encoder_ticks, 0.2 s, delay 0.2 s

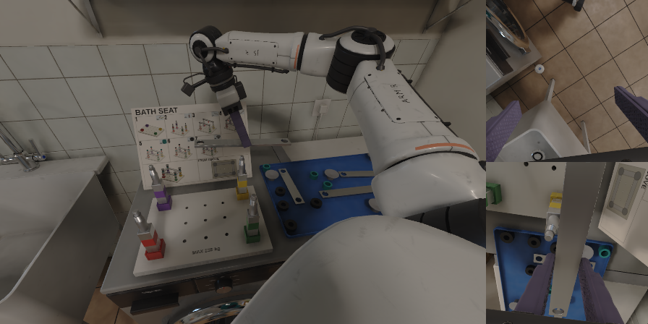R joints 119 49 -115 78 -81 109 -31, 472 -423 232, -20 -26 -94, 81 -59 -1, 33. L joints 117 52 -90 107 -67 105 -93, 400 239 286, 0 0 -100, -48 88 0, 128. Torso joints 388. Base. Head -46 37. Camera 131 -62 522, 56 -57 -60, -72 -70 0
3399,2607,744,2932,1127,3286,1698,33,3382,2642,1027,3267,1286,3248,990,128,388,0,0,2048,1527,2470

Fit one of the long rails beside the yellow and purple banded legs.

3372,2401,717,2801,1208,3283,1751,0,3382,2642,1028,3267,1286,3248,990,128,388,0,0,2048,1527,2470
